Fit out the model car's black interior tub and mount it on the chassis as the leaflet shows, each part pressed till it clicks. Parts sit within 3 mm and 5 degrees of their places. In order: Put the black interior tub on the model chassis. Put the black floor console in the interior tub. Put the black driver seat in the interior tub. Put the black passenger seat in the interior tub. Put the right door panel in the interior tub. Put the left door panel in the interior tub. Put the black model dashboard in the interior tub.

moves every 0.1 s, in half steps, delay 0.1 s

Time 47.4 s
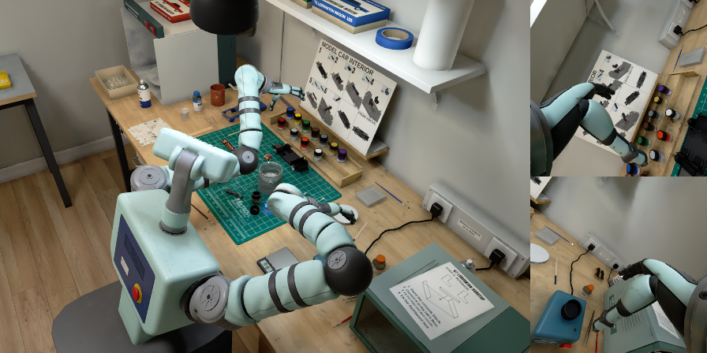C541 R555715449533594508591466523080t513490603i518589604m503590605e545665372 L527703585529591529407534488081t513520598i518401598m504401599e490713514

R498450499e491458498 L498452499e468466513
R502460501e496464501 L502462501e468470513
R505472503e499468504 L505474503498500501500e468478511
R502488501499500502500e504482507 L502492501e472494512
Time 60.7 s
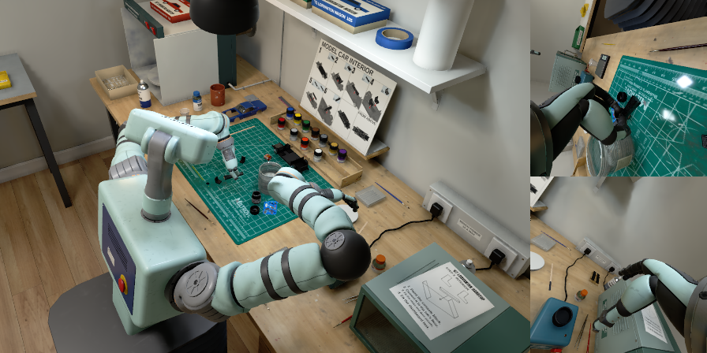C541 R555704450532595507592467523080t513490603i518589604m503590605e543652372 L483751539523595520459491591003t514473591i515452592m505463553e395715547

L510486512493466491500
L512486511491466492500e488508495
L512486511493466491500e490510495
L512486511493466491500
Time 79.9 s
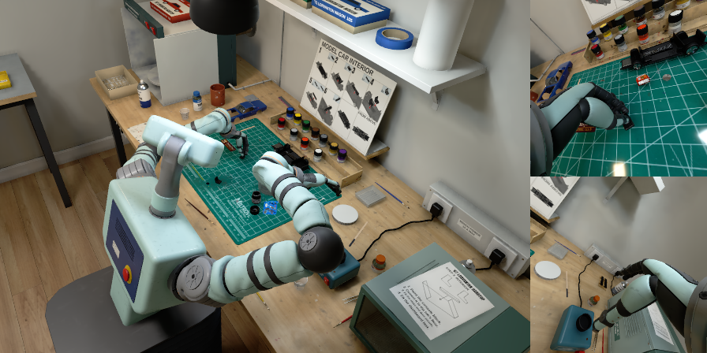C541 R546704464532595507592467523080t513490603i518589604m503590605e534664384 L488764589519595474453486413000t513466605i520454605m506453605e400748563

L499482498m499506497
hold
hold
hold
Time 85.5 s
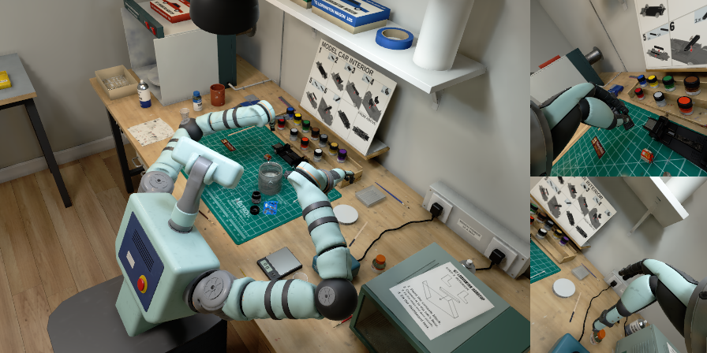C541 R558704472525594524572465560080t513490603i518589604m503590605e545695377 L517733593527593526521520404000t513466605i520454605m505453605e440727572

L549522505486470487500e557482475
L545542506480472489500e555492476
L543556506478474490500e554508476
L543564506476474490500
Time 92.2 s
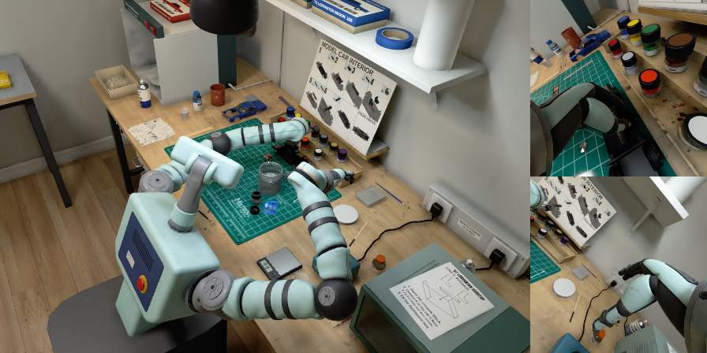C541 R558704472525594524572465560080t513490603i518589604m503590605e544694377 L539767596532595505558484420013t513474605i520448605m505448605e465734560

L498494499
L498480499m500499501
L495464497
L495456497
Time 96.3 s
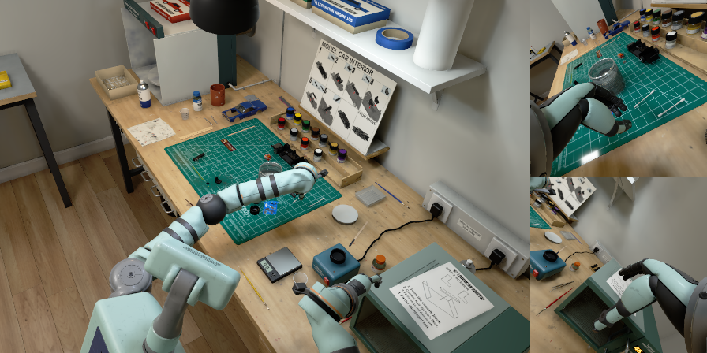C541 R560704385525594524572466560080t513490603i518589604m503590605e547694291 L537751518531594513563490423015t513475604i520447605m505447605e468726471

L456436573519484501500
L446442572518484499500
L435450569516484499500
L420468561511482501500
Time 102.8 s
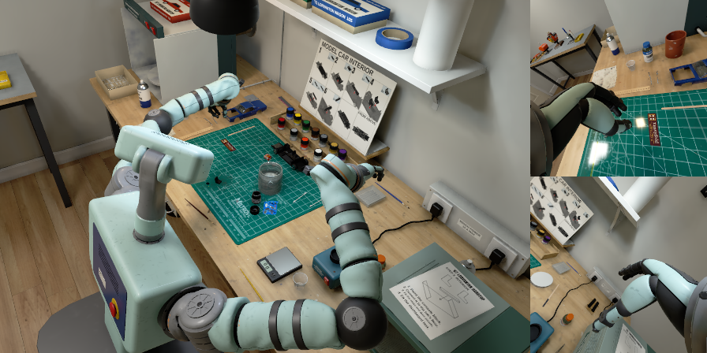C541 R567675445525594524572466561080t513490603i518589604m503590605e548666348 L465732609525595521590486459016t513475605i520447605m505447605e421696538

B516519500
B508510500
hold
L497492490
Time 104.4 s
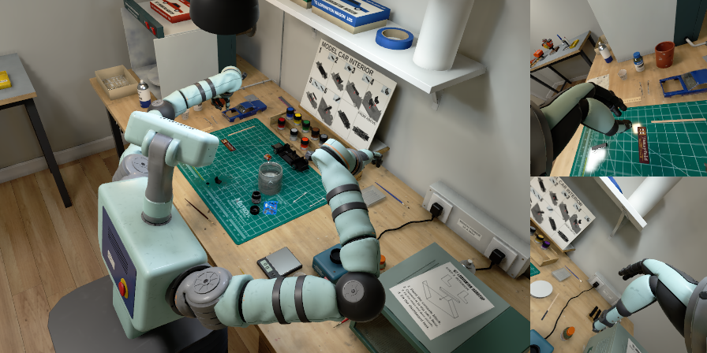C541 R568674455525594524572466560080t513490603i518589604m503590605e549666360 L467731618524595522588488454016t513475605i520447605m505447605e420696549

L500484477513534509500
L502482477512534511500
L502482477512532511500
L500484477512532511500
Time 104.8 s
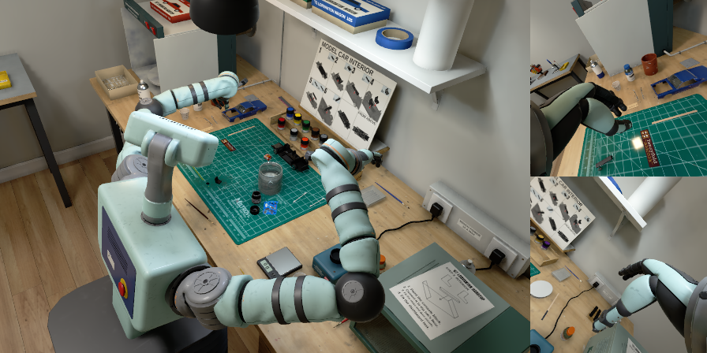C541 R568674455525594524572466560080t513490603i518589604m503590605e549666360 L467728614522594525575500433016t513475605i520447605m505447605e411694549

L500484479512534511500
L502484479510534512500
L502486477510534512500
L500484477510534512500
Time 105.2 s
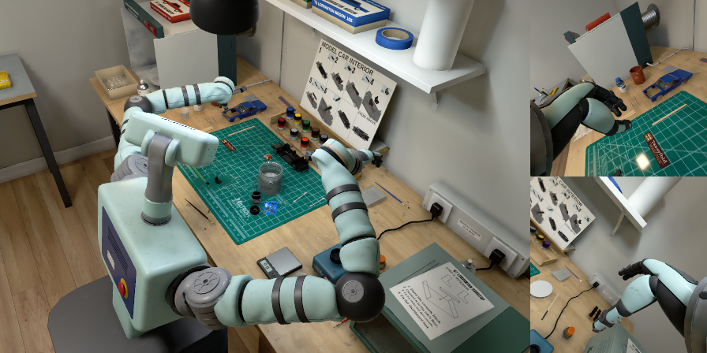C541 R568674455525594524572466560080t513490603i518589604m503590605e549666360 L468725610520594528555513417016t513475605i520447605m505447605e403691548

L500484479510534512500
L500486479510534514500
L500486477510532514500
L500486477510532512500
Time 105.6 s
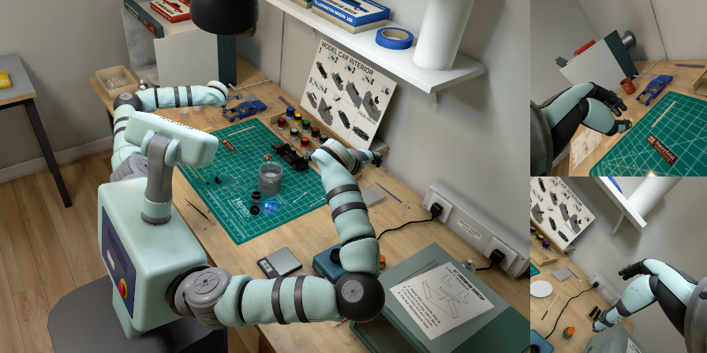C541 R568674455525594524572466560080t513490603i518589604m503590605e549666360 L468723606518594530530524408016t513475605i520447605m505447605e395687545

L502486479508534512500
L502488479508534512500
L500488479508534512500
L500488477508534512500
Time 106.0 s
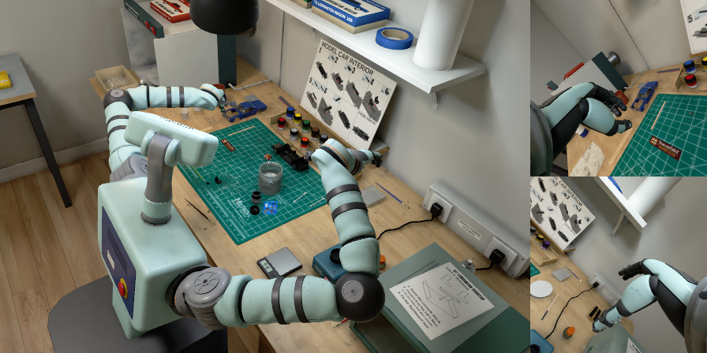C541 R568674455525594524572466560080t513490603i518589604m503590605e549666360 L468721602517593532503532405016t513475605i520447605m505447605e390682542

L500488477508534512500
L500490479508534512500
L500490479506534513500
L500492477506534513500
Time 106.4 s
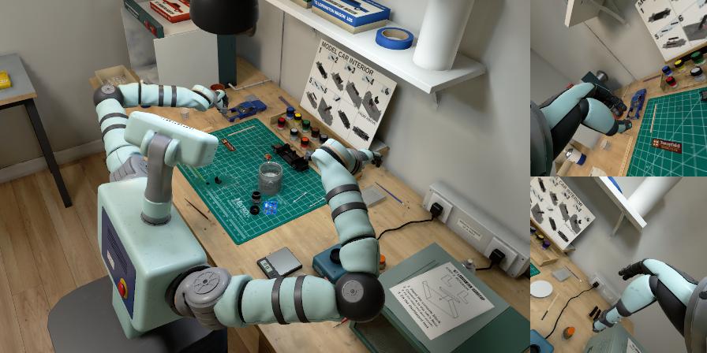C541 R568674455525594524572466560080t513490603i518589604m503590605e549666360 L469719597516593534475537411016t513475605i520447605m505447605e384676538

L500492477506534513500
L500494479506536513500
L500496479505536511500
L500496479503534512500
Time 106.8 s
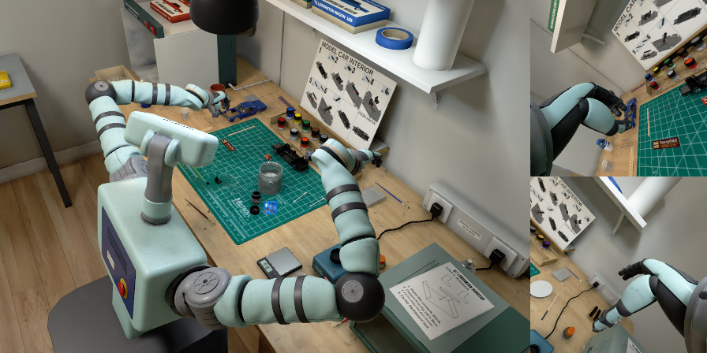C541 R568674455525594524572466560080t513490603i518589604m503590605e549666360 L469718593516593534449537422016t513475605i520447605m505447605e381671534

L500496479503534512500
L500496479505536511500
L500496477506536513500
L500496477506536513500
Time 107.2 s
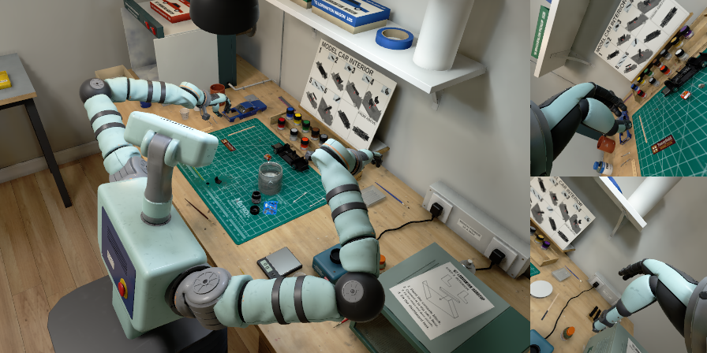C541 R568674455525594524572466560080t513490603i518589604m503590605e549666360 L469718589516593533427534441016t513475605i520447605m505447605e379667531

L502496479505536511500
L500496479505536511500e496506501
L500496477504536513500
L500496477504536513500
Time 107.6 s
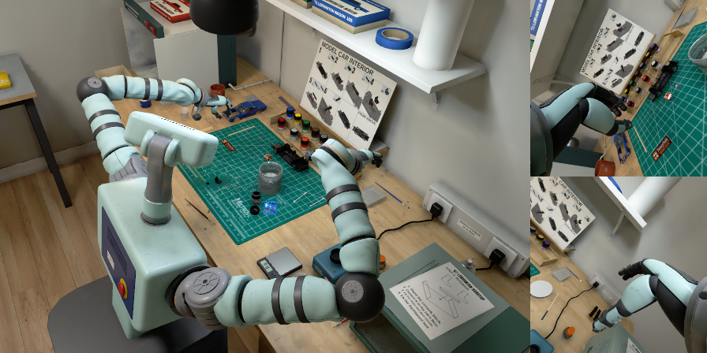C541 R568674455525594524572466560080t513490603i518589604m503590605e549666360 L470718585517593532411529464016t513475605i520447605m505447605e378666529

L500498479505536511500
L502496479505536511500
L502496477505536511500
L500498477505536511500
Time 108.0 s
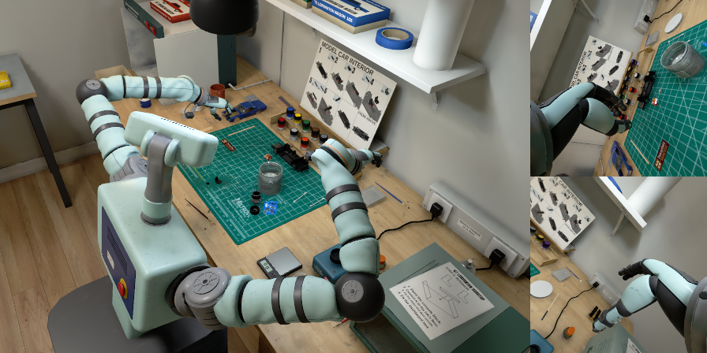C541 R568674455525594524572466560080t513490603i518589604m503590605e549666360 L470718580517594531403521490016t513475605i520447605m505447605e377668530

L500498477505536511500
L500496479506536513500
L500498479506536513500
L500498479505534511500
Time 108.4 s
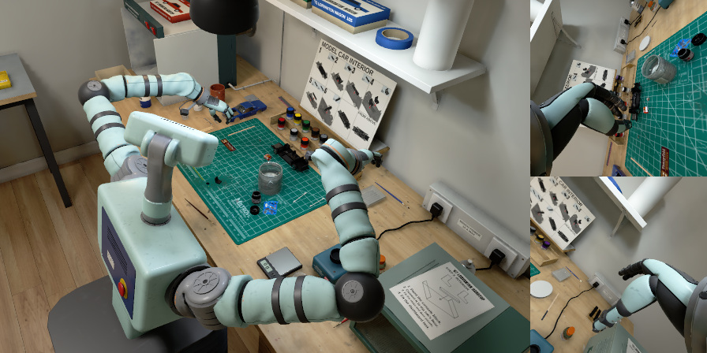C541 R568674455525594524572466560080t513490603i518589604m503590605e549666360 L470718576517594530402512518016t513475605i520447605m505447605e378670532

L500502477505534511500
L502506477506534513500
L502510479504534515500
L500512479504534515500
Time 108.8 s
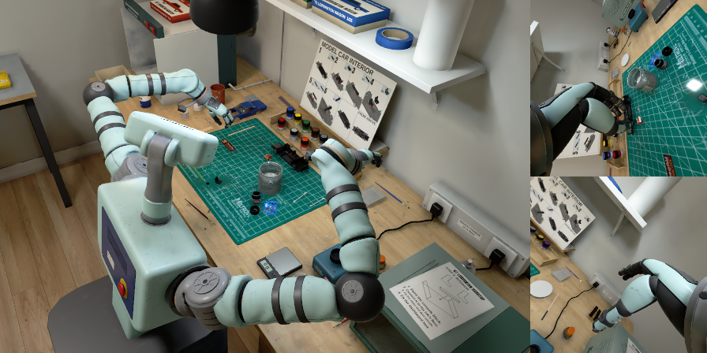C541 R568674455525594524572466560080t513490603i518589604m503590605e549666360 L471719571517594530410502543016t513475605i520447605m505447605e380672534

L500514479504534515500
L502518479503534516500
L502520479503534516500
L500522479503532518500
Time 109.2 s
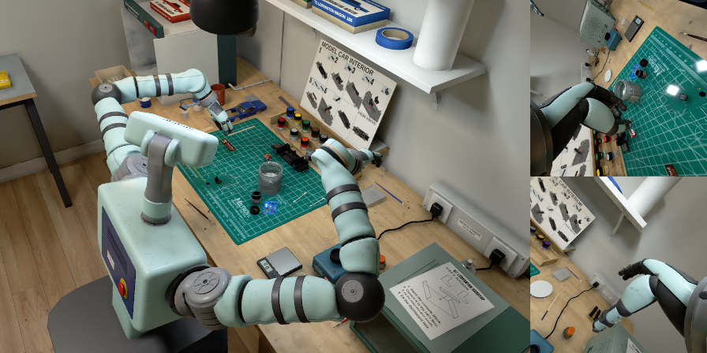C541 R568674455525594524572466560080t513490603i518589604m503590605e549666360 L471723567513595529425491565016t513475605i520447605m505447605e385675538

L500524479503532518500
L502524479503532518500
L502526479501532518500
L500528479501532518500
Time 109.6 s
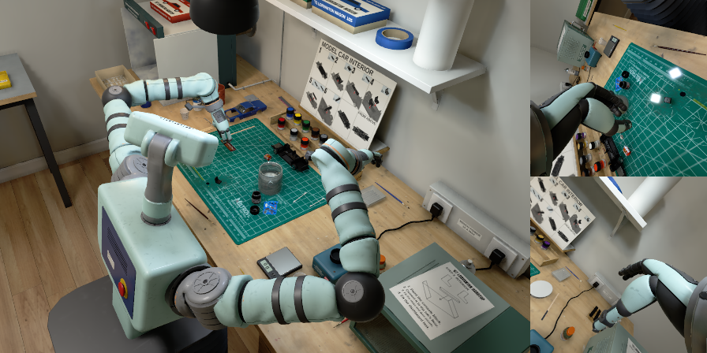C541 R568674455525594524572466560080t513490603i518589604m503590605e549666360 L471729563508596528445480581016t513475605i520447605m505447605e391680542

L500530479501534518500
L502530479499534519500
L503532480499532519500
L503532480499532519500
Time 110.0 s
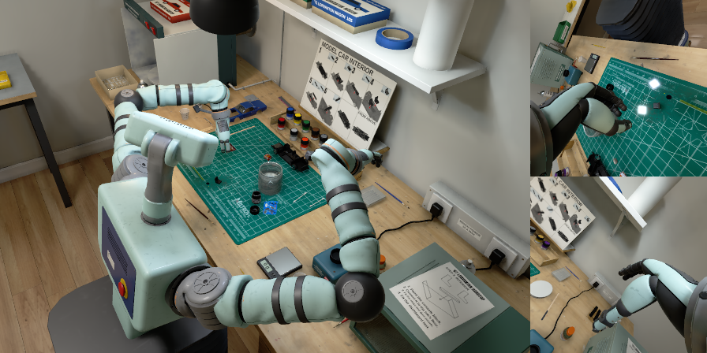C541 R568674455525594524572466560080t513490603i518589604m503590605e549666360 L472737559501596527471474592016t513475605i520447605m505447605e399685546

L502532479499532517500
L500534479497530518500e542518509
L500534479497532520500
L502534479497532520500
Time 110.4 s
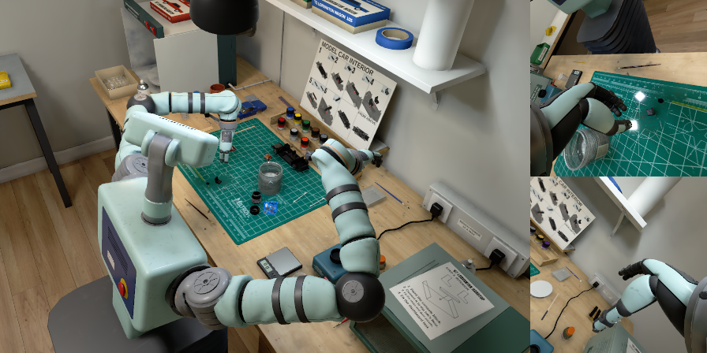C541 R568674455525594524572466560080t513490603i518589604m503590605e549666360 L472745555494596526498474596016t513475605i520447605m505447605e407690548

L502536479495532520500
L503538480495530520500
L501538481495530518500
L501534481494528516500
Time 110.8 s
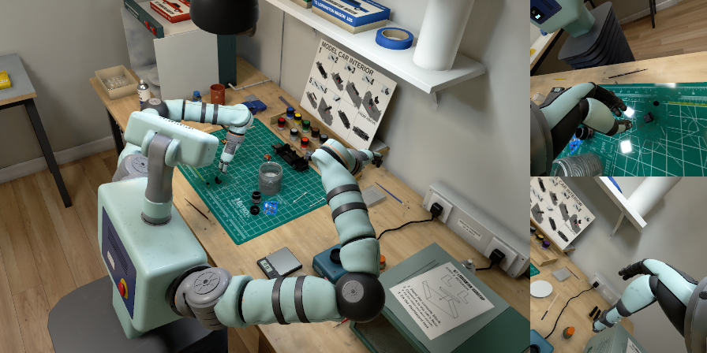C541 R568674455525594524572466560080t513490603i518589604m503590605e549666360 L472754551486596525525479594016t513475605i520447605m505447605e417695549

L500524485496522514500
L499514490498514509500
L500508494499508504500
L499502496
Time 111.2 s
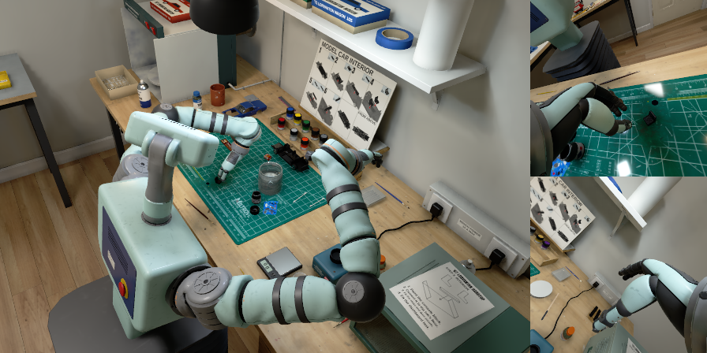C541 R568674455525594524572466560080t513490603i518589604m503590605e549666360 L472760548480595525543485589016t513475605i520447605m505447605e424699549

hold
L498496499500500500500
hold
L499498498
hold
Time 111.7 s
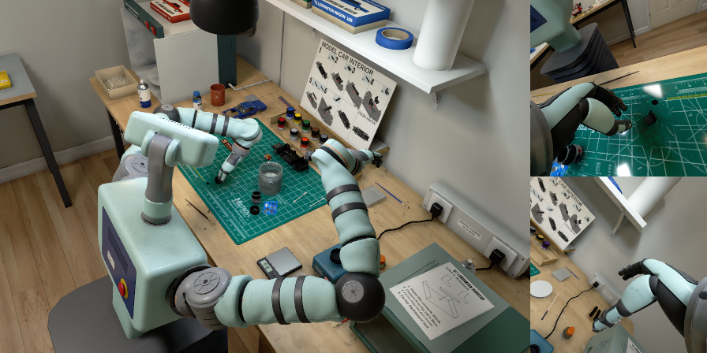C541 R568674455525594524572466560080t513490603i518589604m503590605e549666360 L472760548480595525544486589016t513475605i520447605m505447605e425699549

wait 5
L498496499
hold
hold
L505494511499506496500
L512488526500512492500
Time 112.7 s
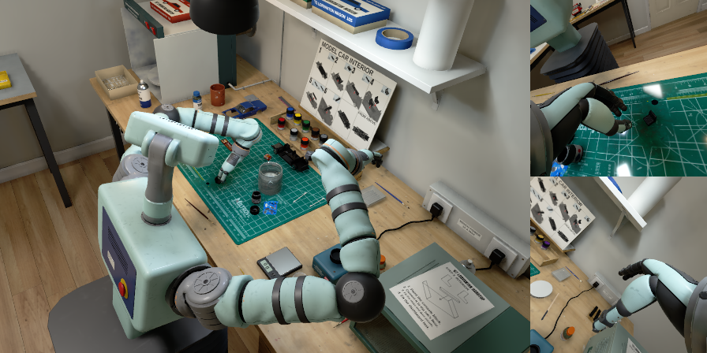C541 R568674455525594524572466560080t513490603i518589604m503590605e549666360 L472761548480595525544486589016t513475605i520447605m505447605e424699549

L520480540500520485500
L525476551501528481500
L527476557503530480500
L527476557503532482500
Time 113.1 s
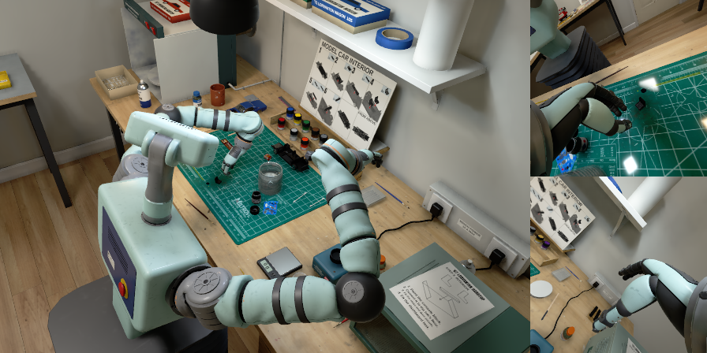C541 R568674455525594524572466560080t513490603i518589604m503590605e549666360 L477757557493596526555482581016t513475605i520447605m505447605e426699549

L524476555506534484500
L521478552506534486500
L517480545507534490500
L512484536510536493500
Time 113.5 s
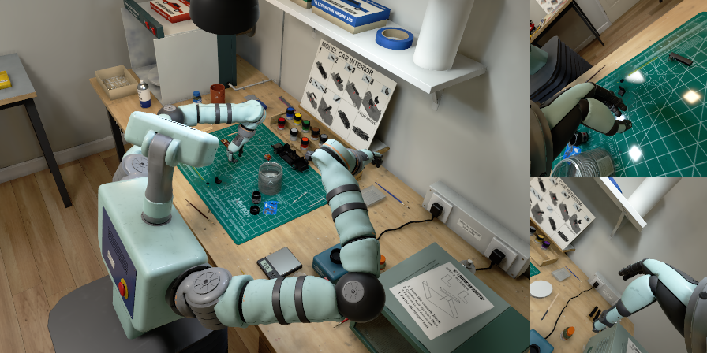C541 R568674455525594524572466560080t513490603i518589604m503590605e549666360 L483753570512595528571473565016t513475605i520447605m505447605e428700548

L504488522510536499500
L495492510510536505500
L490494503509534508500
L487496499507534510500
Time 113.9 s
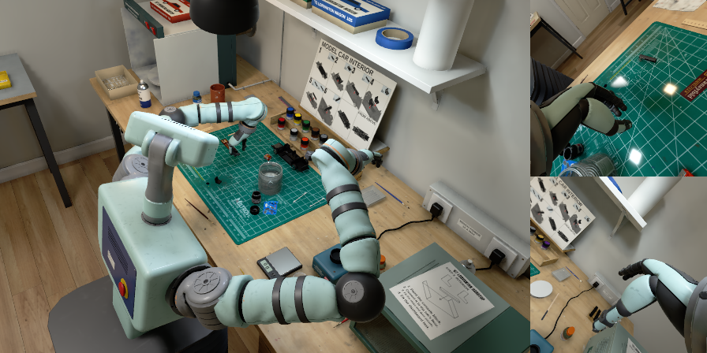C541 R568674455525594524572466560080t513490603i518589604m503590605e549666360 L485751576520593529585469542016t513475605i520447605m505447605e429701548

L487496498508534512500e496492501
L487498498508534512500e492492500
L483500492507534510500
L477502484507534510500
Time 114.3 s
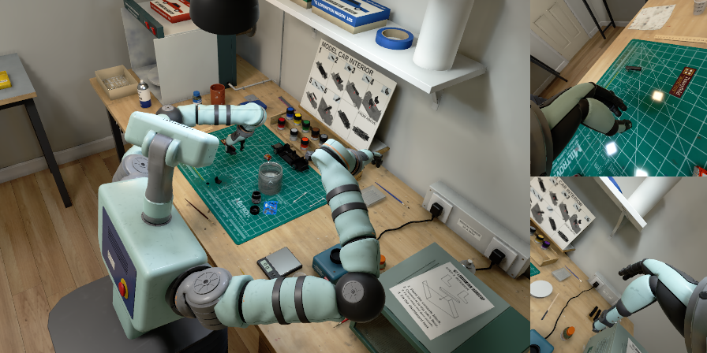C541 R568674455525594524572466560080t513490603i518589604m503590605e549666360 L482751576520594529595475516016t513475605i520447605m505447605e426700549

L466508468505536509500
L456512456503536510500
L447516445502534508500
L441522434500534506500
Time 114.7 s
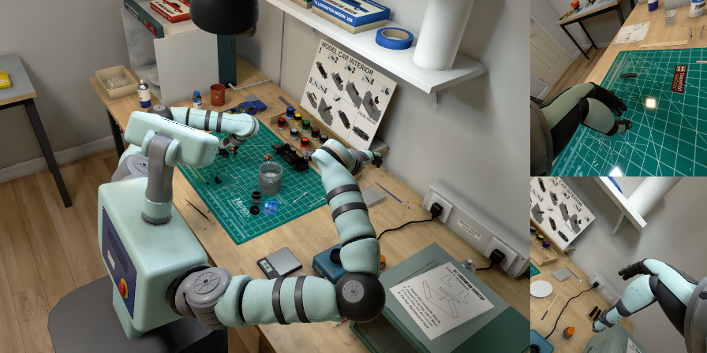C541 R568674455525594524572466560080t513490603i518589604m503590605e549666360 L476753570521594528598482489015t513475605i520447605m505447605e418700549

L438524428499534504500
L438524430499534504500
L453516445499524504500
L469510463499514502500
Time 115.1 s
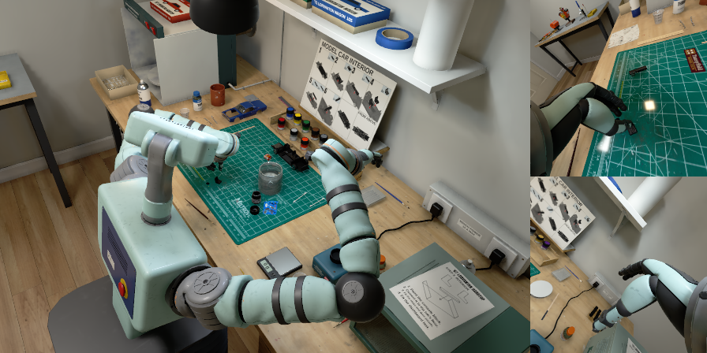C541 R568674455525594524572466560080t513490603i518589604m503590605e549666360 L463759555524594523592485463015t513475605i520447605m505447605e404699548

L484506480498508501500
L493502490
hold
hold
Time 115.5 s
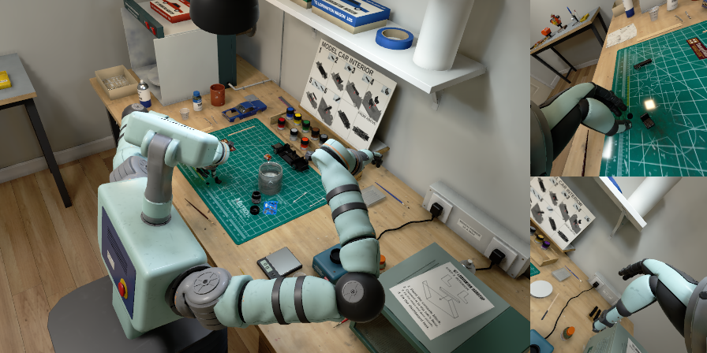C541 R568674455525594524572466560080t513490603i518589604m503590605e549666360 L458761550525595520589486456015t513475605i520447605m505447605e400699548

hold
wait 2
L507502509501500502500
L514508519
L520518526
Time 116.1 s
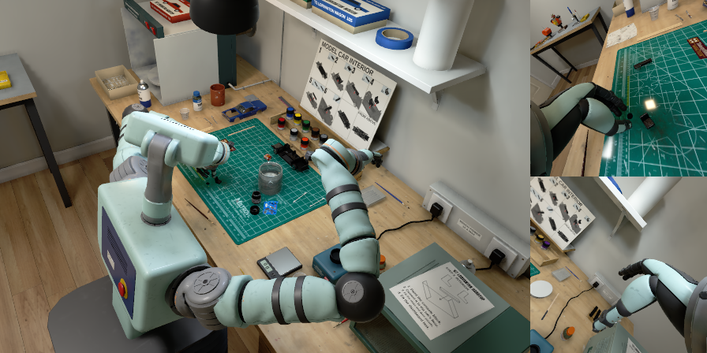C541 R568674455525594524572466560080t513490603i518589604m503590605e549666360 L459761550524595520589486456016t513475605i520447605m505447605e401700548

L522524527
L513524517
L504520505
L499516498
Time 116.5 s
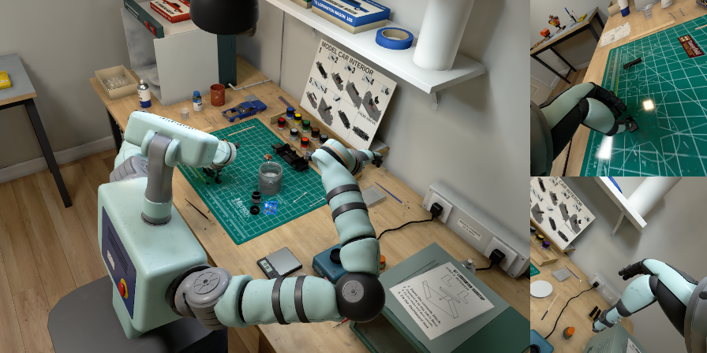C541 R568674455525594524572466560080t513490603i518589604m503590605e549666360 L463767556524595520589487457016t513475605i520447605m505447605e404705548

L497512497
L498506499
L499500498
hold
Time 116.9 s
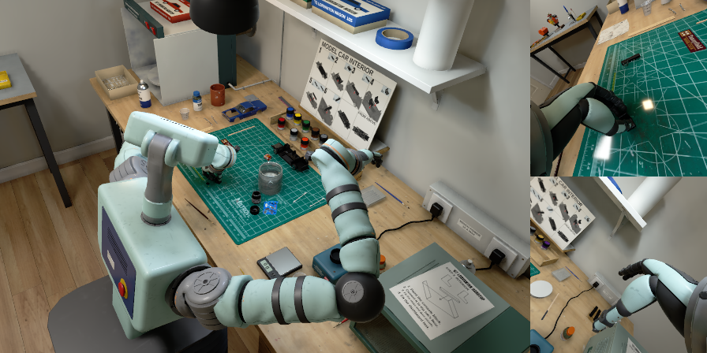C541 R568674455525594524572466560080t513490603i518589604m503590605e549666360 L463770556524595520589487456016t513475605i520447605m505447605e404707548

Lt500497500i500502500m500502500
Lt500495500i500505500m500504500
Lt500495500
Lt500495500i500505500m500504500
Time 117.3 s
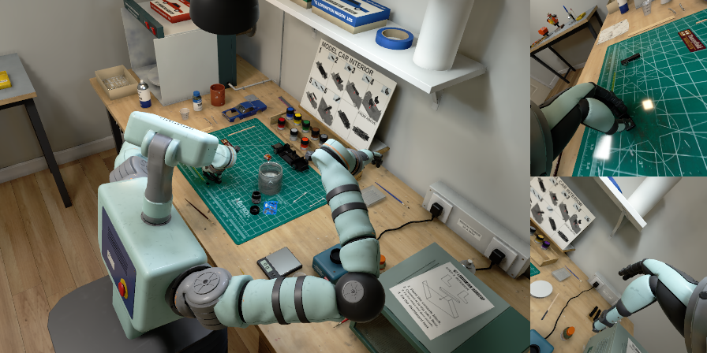C541 R568674455525594524572466560080t513490603i518589604m503590605e549666360 L463770556524595520589487456010t513472605i520449605m505449605e404707548

Lt500495500i500505500m500504500
Lt500495500i500505500m500504500
Lt500495500i500505500m500504500
Lt500498499i499501499m500501500
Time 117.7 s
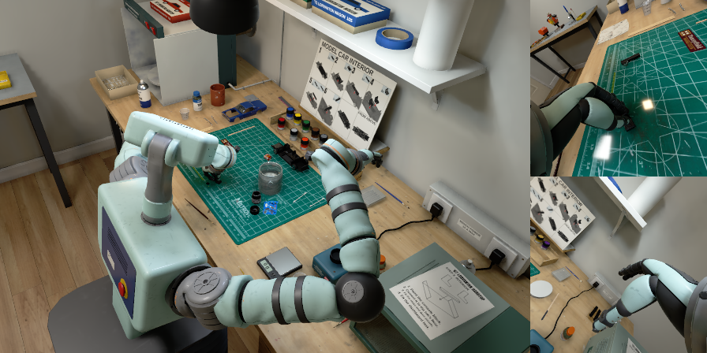C541 R568674455525594524572466560080t513490603i518589604m503590605e549666360 L463770556524595520589487456002t513468605i521454606m505453605e404707548

Lt501494498i499503499m500502499
Lt501490496i498504498m500503498
L499496498t501488495i499505498m500504497
L499488498
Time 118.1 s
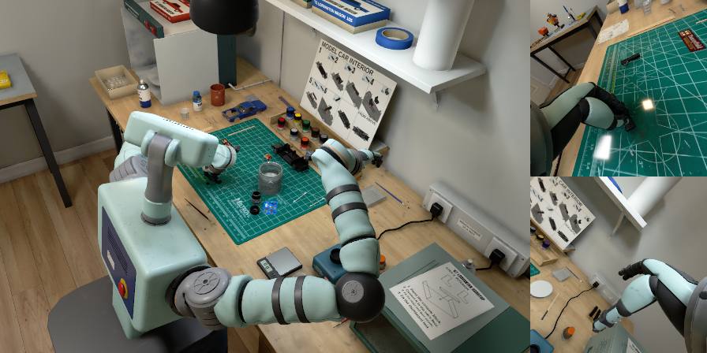C541 R568674455525594524572466560080t513490603i518589604m503590605e549666360 L463770556524595520589487456000t513467605i520454606m506454605e404707548

L498478499t501489496i499507498m499506498
L498466499m499506498
L499456498
L499460498
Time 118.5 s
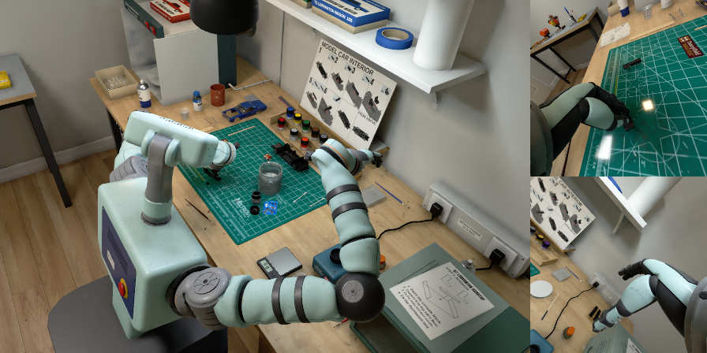C541 R568674455525594524572466560080t513490603i518589604m503590605e549666360 L463765556524595520589487456000t513467604i521455606m505454605e404704548

L499470498
L499484498
hold
L500496500
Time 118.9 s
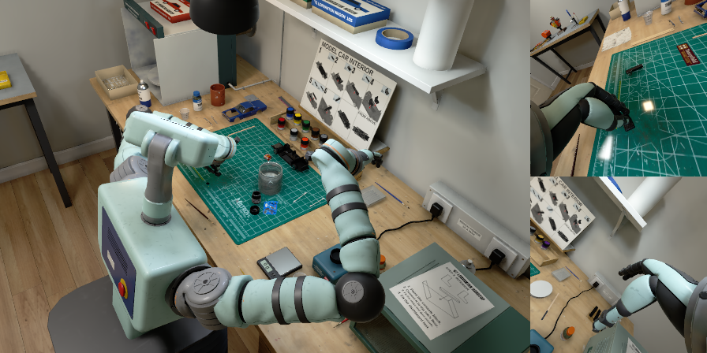C541 R568674455525594524572466560080t513490603i518589604m503590605e549666360 L463760556524595520589487456000t512467604i521456606m505454605e404701548

hold
hold
L499496496 B500501500
L502496493 B500502500
